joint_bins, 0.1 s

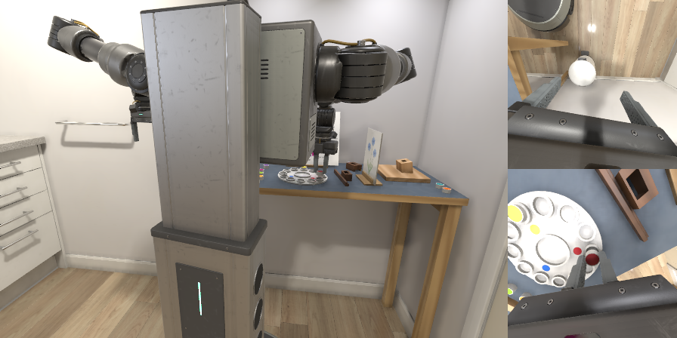R joints 98 23 -114 108 -68 1 6, 482 -174 870, 0 0 -100, -21 -98 0, 25. L joints -13 111 3 122 -69 11 127, 343 533 974, 0 0 -100, 0 100 0, 110. Torso joints 721. Base. Camera -554 -239 1170, 91 30 -28, 32 -95 0

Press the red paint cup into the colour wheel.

127 128 128 128 128 127 128 32 128 128 128 128 128 128 128 255 128 128 128 128
